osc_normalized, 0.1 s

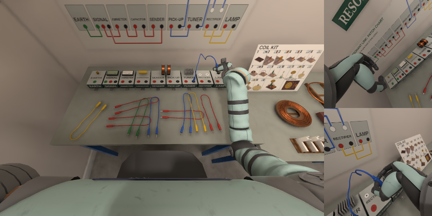R 602 -295 175, 70 44 -56, 54 -84 2, 0, tips 14 30 89, 16 47 91, 5 37 54. L 471 302 488, 0 0 -100, -100 0 0, 11, tips 14 -22 91, 14 -56 92, 5 -37 62. Base. Head 0 55. Camera 106 0 577, 50 0 -87, 0 -100 0

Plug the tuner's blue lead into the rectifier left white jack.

[0.103, 0.041, -0.048, 0.064, -0.092, -0.012, 0.99, 0.000, 0.000, 0.000, 0.000, 0.000, 0.000, 0.000, 0.000, 0.000, 0.000, 0.000, 0.000, 0.000, 0.000, 0.000, 0.71, 0.000, 0.000, 0.000, 0.000, 0.000, 0.000, 0.000, 0.000, 0.000, 0.000, 0.000, 0.000, 0.000, 0.000]
